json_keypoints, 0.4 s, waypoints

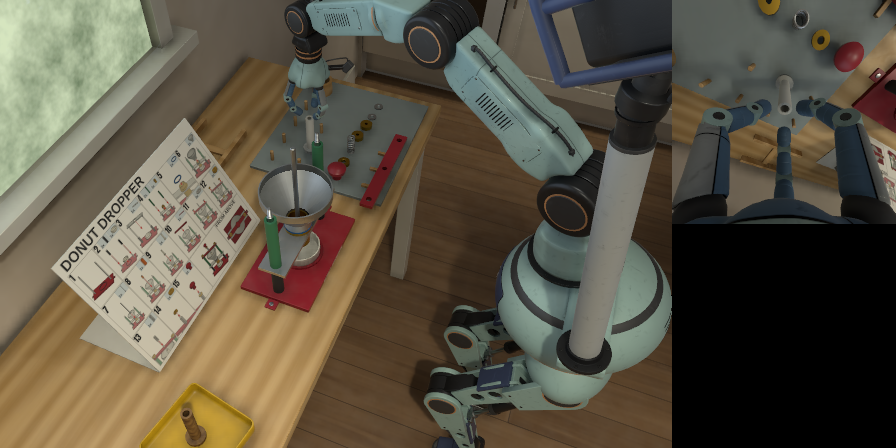R 586 -216 132, 1 1 -100, 1 100 1, 34, tips 0 -25 146, 21 13 146, -22 13 147. Base. Camera 86 862 1120, 24 -60 -77, -93 -37 0
{"arm": {"points": [585.2, -216.8, 252.1, 586.1, -242.9, 132.0, 586.4, -189.1, 132.3], "thumb": [0.0, -25.2, 146.5], "index": [21.0, 12.6, 146.3], "middle": [-21.7, 12.5, 146.7]}, "base": [0.0, 0.0, 0.000]}

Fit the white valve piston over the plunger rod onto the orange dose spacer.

{"arm": {"points": [585.8, -213.9, 220.7, 586.7, -240.0, 100.5, 587.0, -186.1, 100.9], "thumb": [0.0, -24.6, 146.6], "index": [21.3, 12.8, 146.4], "middle": [-22.0, 12.7, 146.6]}}
